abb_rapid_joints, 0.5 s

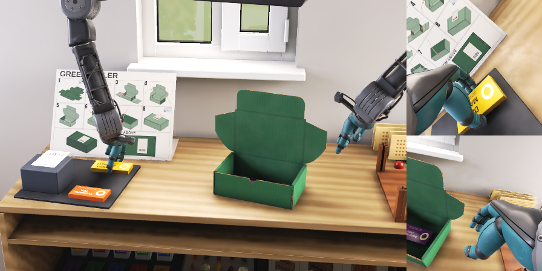R joints -64 72 -52 114 83 57 -19, -52 -278 204, 3 37 -93, 100 -7 0, 40, tips 15 20 124, 24 74 125, 6 74 125, -10 40 66. L joints -32 54 -71 79 -69 -61 140, -34 433 24, -1 24 -97, -99 -11 -2, 58, tips 15 -9 125, 24 -81 126, 6 -83 125, -10 -40 66. Torso joints 695. Base. Camera -1631 -410 867, 88 30 -38, 32 -95 1
T_ROB_R: MoveAbsJ [-64.2,71.8,-51.7,114.3,83.5,56.5,-19.4], vmax, fine, tool0;
T_ROB_R: g_MoveTo 39.6;
T_ROB_R: Set_thumb [14.7,19.6,124.3];
T_ROB_R: Set_index [23.9,73.9,125.4];
T_ROB_R: Set_middle [6.3,74.4,125.1];
T_ROB_R: Set_ring [-10.3,39.9,65.6];
T_ROB_L: MoveAbsJ [-32.2,54.4,-70.6,78.8,-69.0,-61.2,140.3], vmax, fine, tool0;
T_ROB_L: g_MoveTo 57.5;
T_ROB_L: Set_thumb [15.1,-9.3,124.7];
T_ROB_L: Set_index [23.7,-81.2,125.9];
T_ROB_L: Set_middle [6.2,-82.5,125.4];
T_ROB_L: Set_ring [-9.9,-40.2,65.9];
Set_torso [695.2];
Set_base [0.0,0.0,0.0];

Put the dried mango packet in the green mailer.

T_ROB_R: MoveAbsJ [-64.3,72.0,-51.7,114.4,83.5,56.7,-19.3], vmax, fine, tool0;
T_ROB_R: g_MoveTo 39.7;
T_ROB_R: Set_thumb [14.8,19.6,124.3];
T_ROB_R: Set_middle [6.3,74.5,125.0];
T_ROB_R: Set_ring [-9.8,39.5,66.1];
T_ROB_L: MoveAbsJ [-36.9,64.9,-72.0,98.5,-64.8,-68.7,133.0], vmax, fine, tool0;
T_ROB_L: g_MoveTo 36.7;
T_ROB_L: Set_thumb [18.2,-53.7,112.6];
T_ROB_L: Set_index [21.6,-56.4,120.3];
T_ROB_L: Set_middle [5.5,-58.0,118.7];
T_ROB_L: Set_ring [-9.8,-40.3,60.3];
Set_base [0.0,-0.1,0.0];
